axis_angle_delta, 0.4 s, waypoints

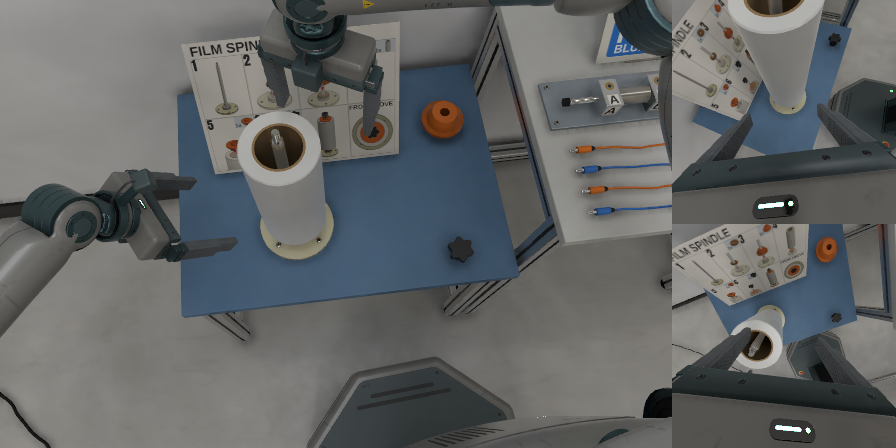R 587 111 433, 3 -3 -100, -53 -84 1, 122. L 529 326 275, 24 -52 -82, -91 -42 0, 121. Camera 180 165 1096, 33 -5 -94, -19 -98 -1

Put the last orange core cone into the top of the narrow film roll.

right position: 4.8 -11.7 -9.3; rotation: -0.25 -0.23 -0.94 14.7
left position: 0.0 0.0 0.0
